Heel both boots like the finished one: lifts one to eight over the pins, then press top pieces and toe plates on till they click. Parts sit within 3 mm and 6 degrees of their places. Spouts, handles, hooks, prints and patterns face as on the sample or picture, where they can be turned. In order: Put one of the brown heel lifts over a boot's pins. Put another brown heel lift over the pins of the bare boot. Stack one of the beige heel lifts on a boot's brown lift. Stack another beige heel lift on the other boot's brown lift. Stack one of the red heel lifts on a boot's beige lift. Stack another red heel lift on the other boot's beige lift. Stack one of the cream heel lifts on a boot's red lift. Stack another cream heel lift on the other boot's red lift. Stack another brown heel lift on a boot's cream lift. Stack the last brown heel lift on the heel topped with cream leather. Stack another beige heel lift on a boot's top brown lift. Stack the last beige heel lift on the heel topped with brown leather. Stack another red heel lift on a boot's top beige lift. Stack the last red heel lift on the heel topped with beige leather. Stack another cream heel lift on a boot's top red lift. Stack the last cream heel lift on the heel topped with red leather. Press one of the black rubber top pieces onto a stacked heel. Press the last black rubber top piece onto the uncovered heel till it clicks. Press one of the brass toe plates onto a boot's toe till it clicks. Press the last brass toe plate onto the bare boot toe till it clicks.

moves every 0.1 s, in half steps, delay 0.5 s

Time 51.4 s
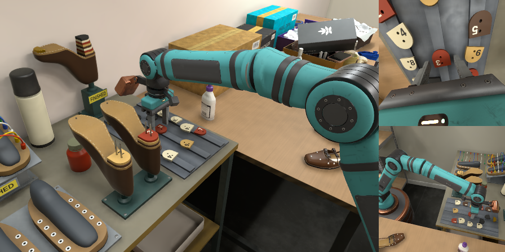C535 R477651461500600500441500419057

R501486497
R501470497
R500438496
R501406493
R500374485
R498350475
R493340459
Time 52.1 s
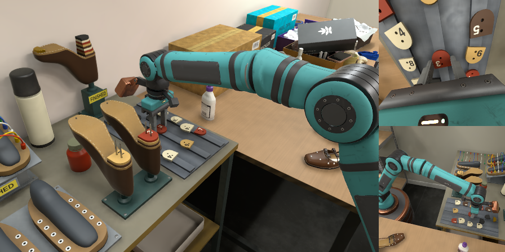C535 R477651461500600500441500419041

R490340443
R485348421500502500500
R481358403
R477378383
R474396367500502500500
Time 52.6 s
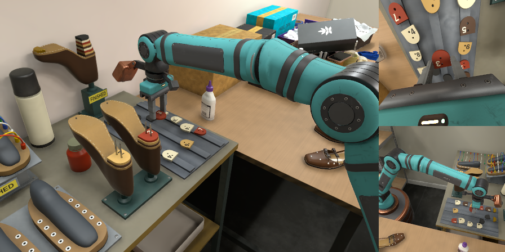C535 R477634459500600500441500419041

R472418353
R470438343
R467460337500502500500
R467480333
R467502333
